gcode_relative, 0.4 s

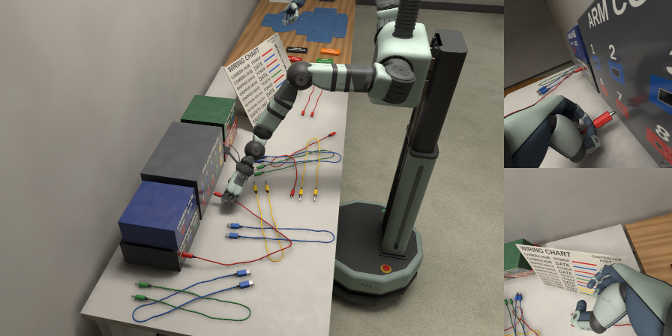R 480 -310 1158, -11 84 -53, 65 -35 -68, 14, tips 14 20 90, 14 58 91, 5 37 62, -8 34 56. L 585 462 830, 48 4 -87, 6 -100 -2, 0, tips 14 -30 91, 16 -43 92, 6 -38 53, -8 -35 47. Base. Camera 254 1475 1867, 17 -74 -65, -98 -21 -1

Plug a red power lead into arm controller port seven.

T2 G91 G1 X10.5 Y-0.6 Z1.7
